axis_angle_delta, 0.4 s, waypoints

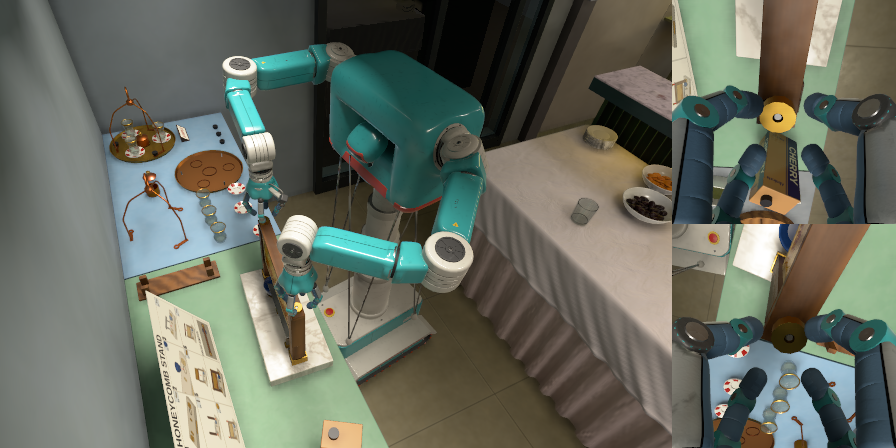R 442 -18 314, 2 1 -100, 83 -55 1, 40, tips 0 -27 123, 27 0 123, 0 27 123, -26 0 123. L 508 285 313, 2 0 -100, -78 -63 -1, 40, tips 0 27 123, 27 0 123, 0 -27 123, -27 0 123. Base. Camera 784 794 1160, -41 -57 -71, -83 55 4

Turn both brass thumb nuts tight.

right position: -5.8 -3.4 3.0; rotation: 0.53 -0.85 0.00 14.2; gripper: 4.0; thumb: 0.0 0.0 0.0; index: 0.0 0.0 0.0; middle: 0.0 0.0 0.0; ring: 0.0 0.0 0.0
left position: -6.4 -0.6 4.0; rotation: 0.01 -1.00 0.00 14.4; gripper: 4.0; thumb: 0.0 0.0 0.0; index: 0.0 0.0 -0.1; middle: 0.0 0.0 0.0; ring: 0.0 0.0 -0.1
base: 0.0 0.0 0.0
